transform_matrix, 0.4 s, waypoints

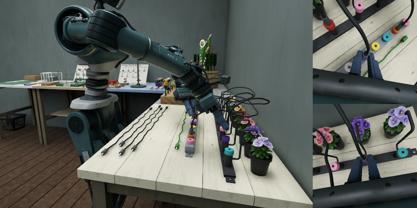R 599 -237 108, 57 0 -82, 1 -100 0, 14. L 482 -50 90, 37 -46 -80, -76 -65 2, 14. Base. Camera 527 -896 322, -24 95 -22, 97 24 0
right matrix: 0.820 0.006 0.572 0.599 0.005 -1.000 0.003 -0.237 0.572 0.000 -0.820 0.108; gripper: 0.014
left matrix: 0.529 -0.761 0.375 0.482 -0.605 -0.648 -0.463 -0.050 0.595 0.018 -0.803 0.090; gripper: 0.014
base: 0.000 0.000 0.000

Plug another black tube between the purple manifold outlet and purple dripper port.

right matrix: 0.815 0.006 0.579 0.599 0.004 -1.000 0.005 -0.237 0.579 -0.002 -0.815 0.100; gripper: 0.000
left matrix: 0.529 -0.762 0.375 0.482 -0.605 -0.648 -0.463 -0.049 0.596 0.018 -0.803 0.081; gripper: 0.000
